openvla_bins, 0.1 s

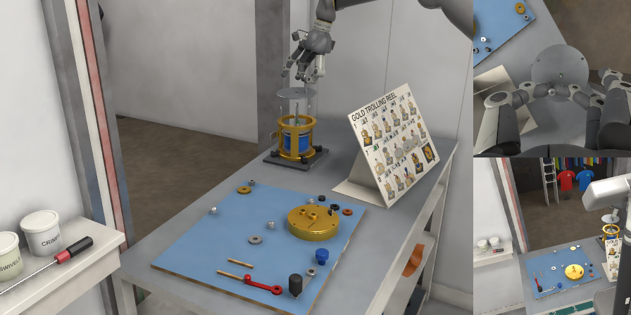R 232 -261 1568, -26 90 35, -37 -43 82, 6, tips 0 -17 157, 30 94 176, 0 12 160, -30 95 177. Base. Camera 1522, -4 -91 -41

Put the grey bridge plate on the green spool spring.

130 131 134 128 125 127 0 128 127 130 128 128 128 128 127 127 128 128 128 128 128 128
